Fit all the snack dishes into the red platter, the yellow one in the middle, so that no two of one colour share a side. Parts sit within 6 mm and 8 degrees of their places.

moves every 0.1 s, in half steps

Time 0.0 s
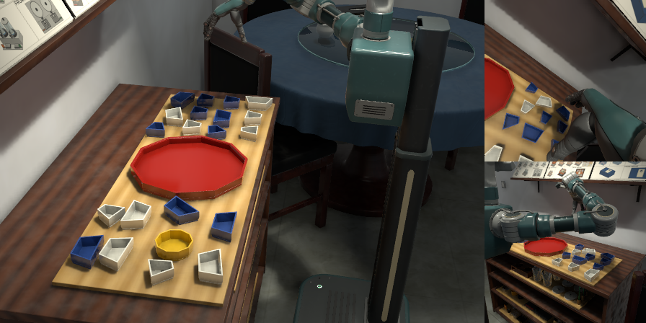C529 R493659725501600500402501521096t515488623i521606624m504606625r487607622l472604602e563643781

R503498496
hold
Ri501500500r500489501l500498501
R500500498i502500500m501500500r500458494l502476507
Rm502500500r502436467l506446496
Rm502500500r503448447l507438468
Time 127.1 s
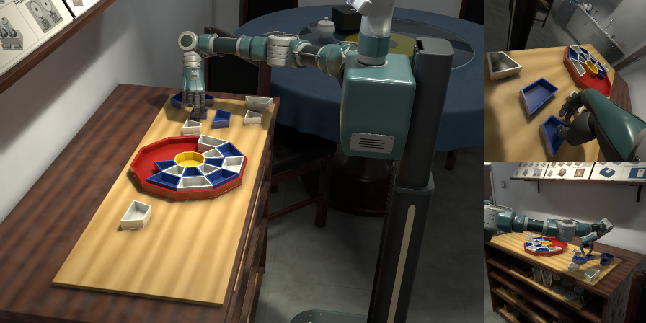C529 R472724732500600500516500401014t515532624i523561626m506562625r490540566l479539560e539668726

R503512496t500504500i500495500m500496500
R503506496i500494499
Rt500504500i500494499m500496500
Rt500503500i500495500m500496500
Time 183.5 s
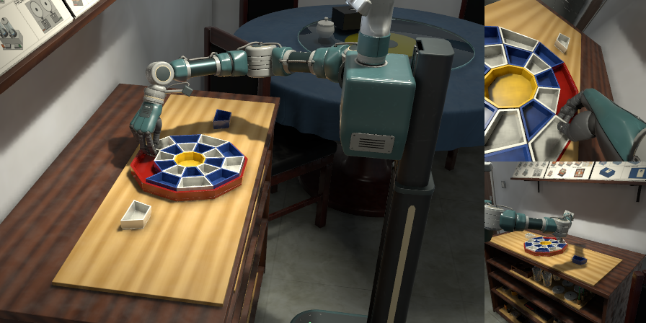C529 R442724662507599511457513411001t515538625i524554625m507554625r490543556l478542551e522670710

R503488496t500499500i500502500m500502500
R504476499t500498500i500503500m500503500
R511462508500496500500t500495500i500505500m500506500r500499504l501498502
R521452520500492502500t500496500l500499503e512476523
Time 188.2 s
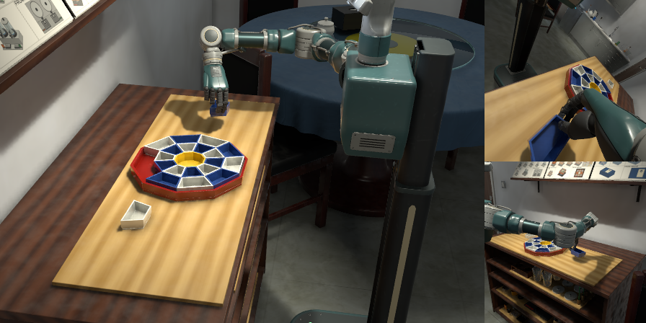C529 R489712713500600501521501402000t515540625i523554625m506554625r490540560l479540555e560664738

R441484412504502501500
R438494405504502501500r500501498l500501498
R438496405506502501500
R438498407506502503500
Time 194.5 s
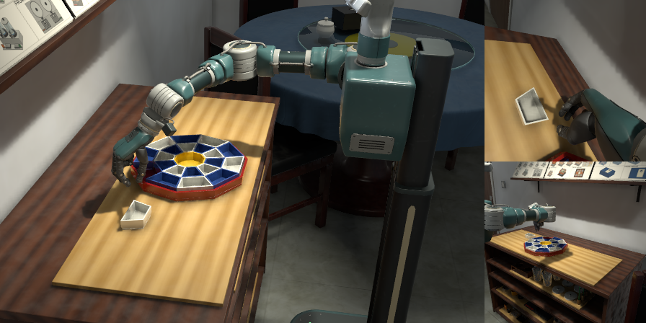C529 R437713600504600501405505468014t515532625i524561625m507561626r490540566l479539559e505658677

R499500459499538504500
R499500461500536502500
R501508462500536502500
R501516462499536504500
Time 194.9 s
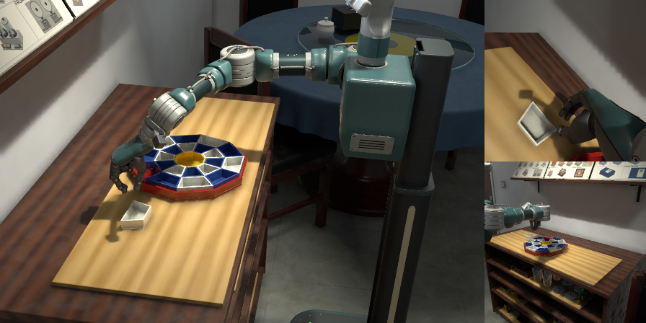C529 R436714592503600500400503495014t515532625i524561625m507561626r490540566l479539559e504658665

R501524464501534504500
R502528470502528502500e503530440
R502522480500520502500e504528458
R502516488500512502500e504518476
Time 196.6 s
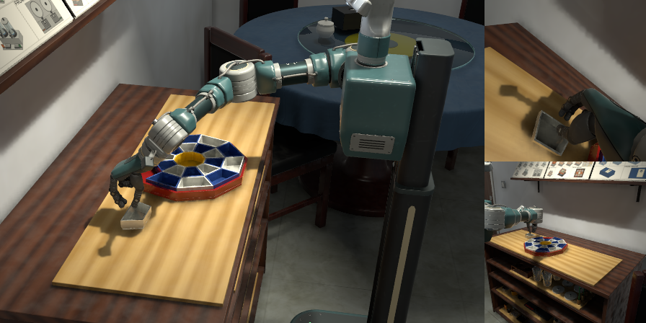C529 R436720585501600500402501519014t515532625i524561625m507561626r490540566l479539559e504664652

R500510500
R500516502502500500500
R500518500
R500518500
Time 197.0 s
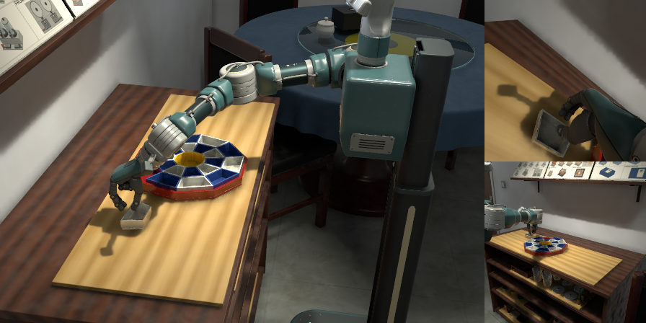C529 R435723586500600500402500519014t515532625i524561625m507561626r490540566l479539559e505665652

R502516500t500505500i500498501m500497500
R502510500500500502500t500507500i500496501m500494500
R502504500i500495500
Rt500507499i500493499m500494499
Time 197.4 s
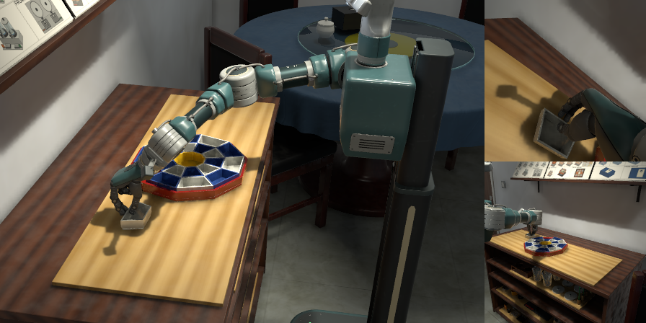C529 R435726586500600500402500519005t515537625i524558626m507556626r490540566l479539559e505667652

Rt500503499i500493499m500494499
R502500500t500501500m500499500
Rt501506498i499499499m499498499
Rt502515495i498497498m499495497r500501498l500500498
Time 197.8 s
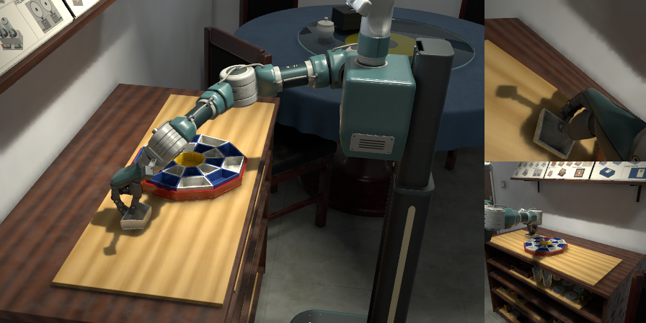C529 R435726586500600500402500519001t515538625i524554626m507554626r490540566l479539559e505667652

R502498498t502522491i498493496m499492495r500500497
R502488498t502522491i498491496m499491495l501500497
R502474500t502520492r500500497
R503454505500498500500r500500497l501501498
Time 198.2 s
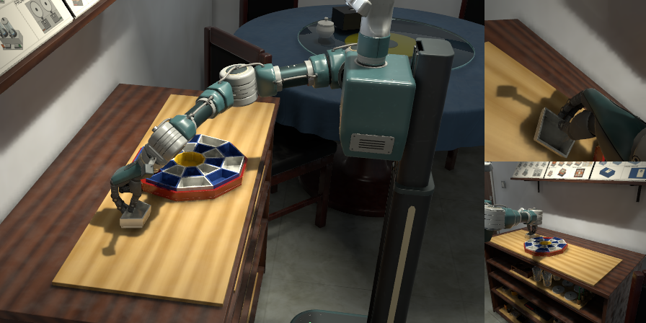C529 R435724586500600500402500519000t515541624i524554625m505554625r490540563l479539556e505666652

R502438511500496500500l500500498
R503436529500488498500r500500497l500500498e494462542
R503446549500478498500
R503466572501470496500r500501497l500501498
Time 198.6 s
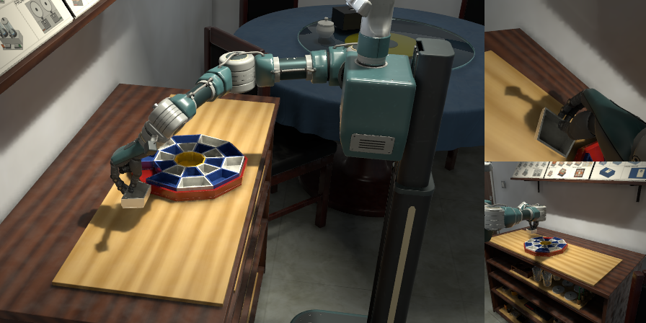C529 R436711591500600501401500510000t515541624i523554625m505554625r490540559l479540554e504659661

R503484584499466496500
R502494590499464496500
R504498588501462496500r500501498l500501498e523502596
R504502586501462496500e527504586
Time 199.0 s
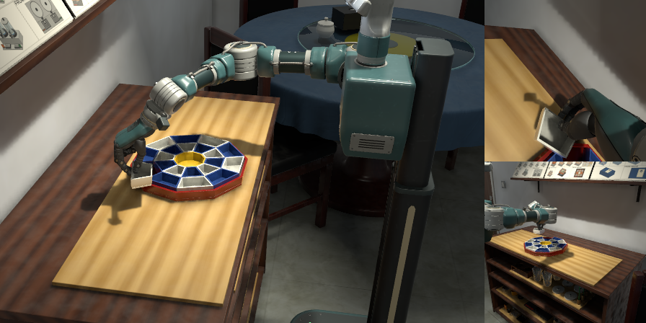C529 R436710608503600501401503487000t515541624i523554625m505554625r490541558l478541553e507659683

R503504584501462496500e528508577
R502512578501466496500r500502499e529512564
R504516566501472496500e523510549
R502512545500480498500
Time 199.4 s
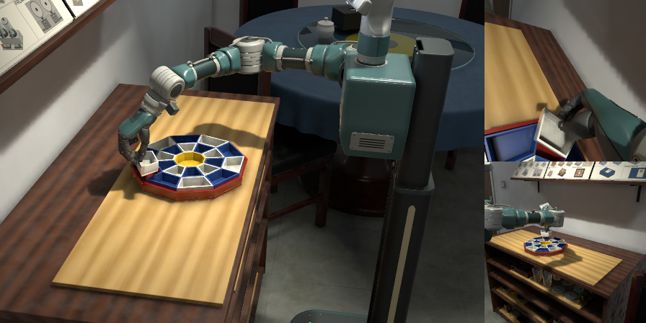C529 R436712627505600502409506460000t515541624i523554625m505554625r490543556l478541551e513661697

R501506527502488500500
R502502511502494500500
hold
hold
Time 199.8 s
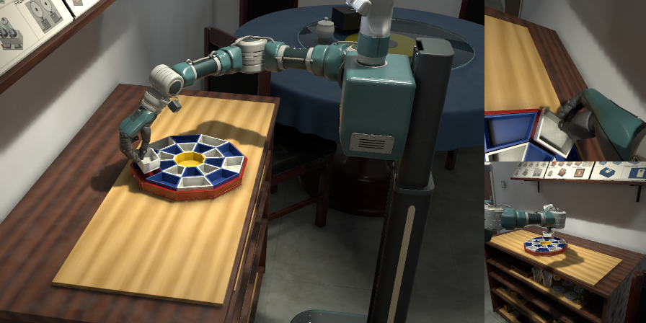C529 R436713631505600503411506454000t515541624i523554625m505554625r490543556l478541551e514661700

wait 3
Rt501519492
R503500496
R503500494
hold
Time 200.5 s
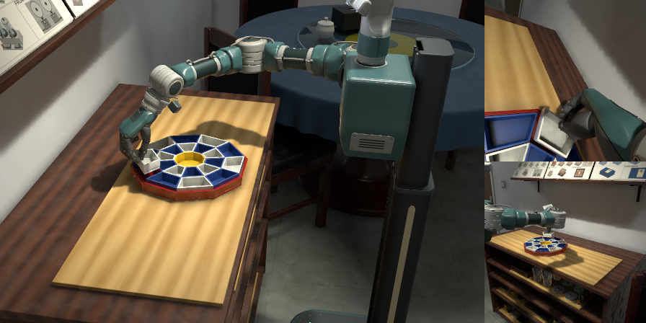C529 R436713631505600503411506454000t514541624i523554625m505554625r490543556l478541551e514662699

hold
hold
R502506498500498498500
R503516496498496498500
R503520496
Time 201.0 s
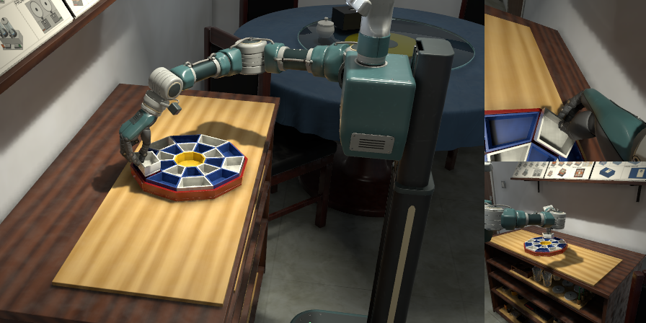C529 R437716631507600502412507453000t514541624i523554625m505554625r490543556l478541551e514663699

R502516498
R500514498
R500518498
R502520498
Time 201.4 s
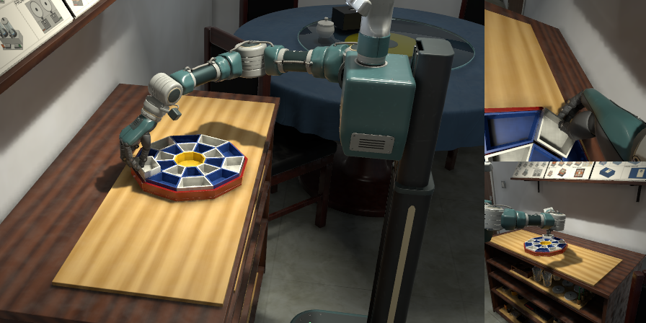C529 R437720631506600502412507453000t514541624i523554625m505554625r490543556l478541551e514665699

R504518499
R502512498
R502508498
R502504498
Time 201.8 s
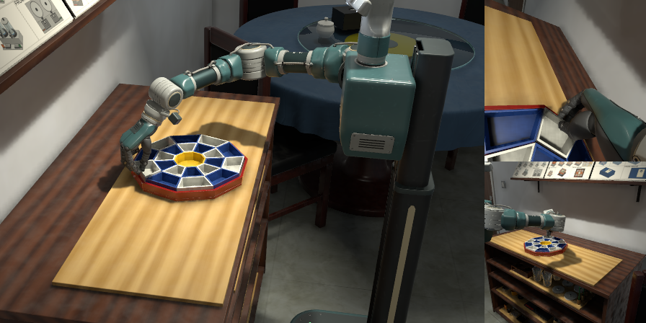C529 R437722631506600502412507453000t514541624i523554625m505554625r490543556l478541551e514667699

hold
R502504498
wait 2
R502502498t500510497i499495499m500495498
Rt500501500i500500501m500499500
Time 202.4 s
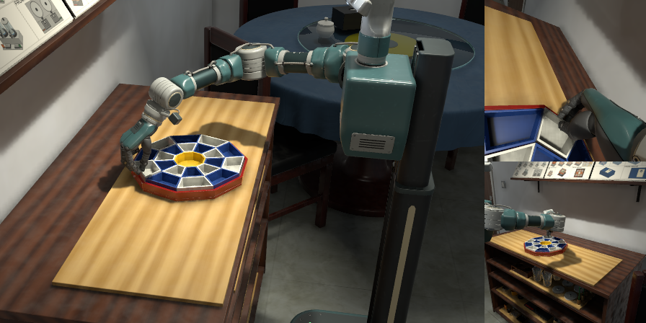C529 R437722631506600502412506453000t514541624i523554625m505554625r490543556l478541551e515667699

R502500498t500499500i500501500m500501500
R502498498t500502500i500500499m500500499
R502488498t500502499i500501499m500501499
R502472498t500501499i500502500m500501500
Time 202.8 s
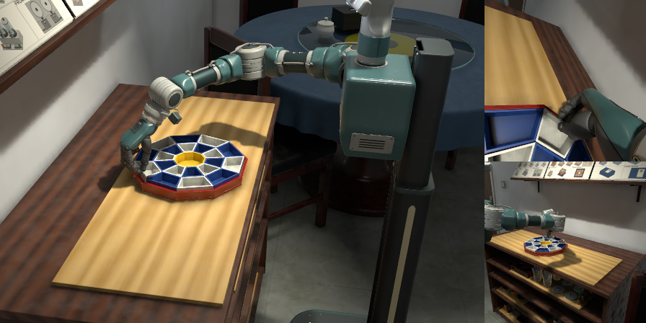C529 R437722631507600502412507453002t514538625i523555625m505555625r490543556l478541551e515666699

R502448498t500493498i500508500m500508500r500499502l500499501
R503428496500500502500t501486499i500514501m500513501r500498504l500499503e499464506
R503420496499498504500t501482500i500518500m501517500r500497505e500458508
R504420499499498504500t501485501m501514501r500499506l501499505
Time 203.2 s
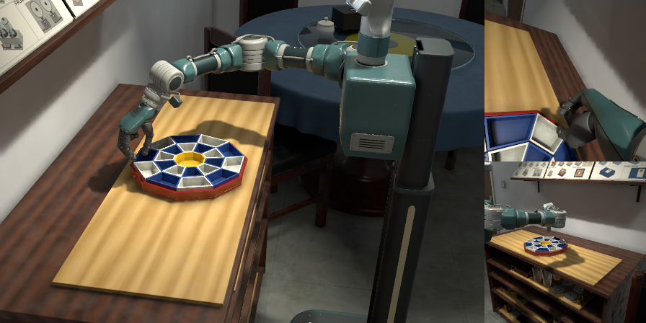C529 R437710631505600502412505453019t515530624i523565625m505564625r490542558l478540553e514659700

R504432499499500504500i500507500m501508500
R502448498499500504500r500500504
R503470496497500504500t500499500l500500502
R502488498r500500502
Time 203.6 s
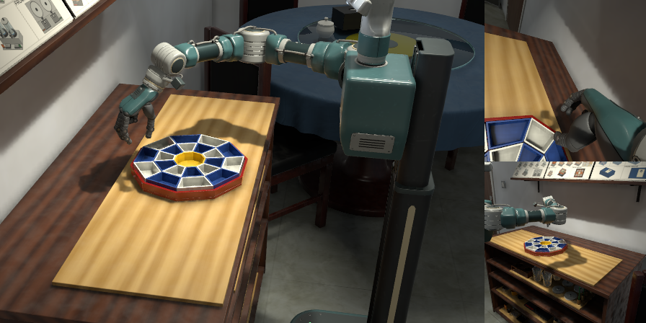C529 R437697631502600501412502452041t515518625i523575625m506575625r490540564l479540557e515655702

R502496498500500502500r500500502l500500502
R500498498500500502500
hold
hold
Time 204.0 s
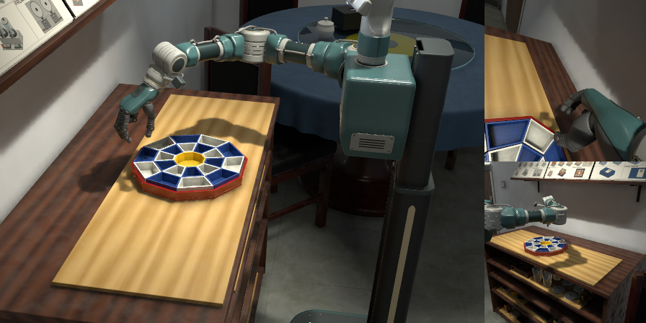C529 R437696631501600500412501452041t515519624i523575625m506575625r490540566l478539559e515655702

R503500496
hold
hold
hold
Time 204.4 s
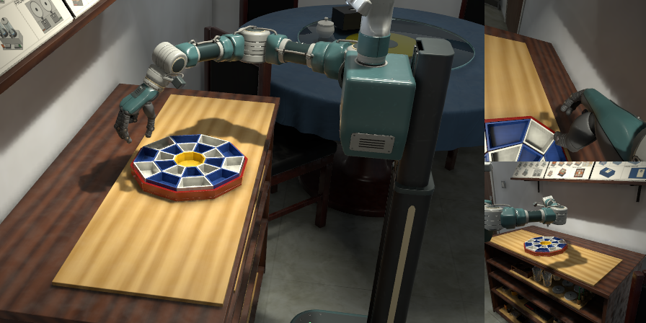C529 R437697631501600500412501452041t515519624i523575625m506575625r490540566l478540559e515655702

hold
hold
hold
hold
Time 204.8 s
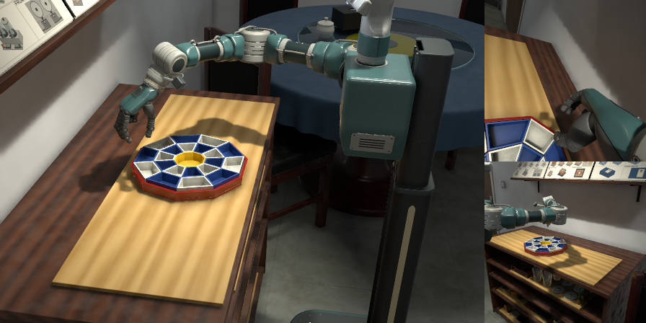C529 R437697631501600500412501452041t515519624i523575625m506575625r490540566l478540559e515655702

done
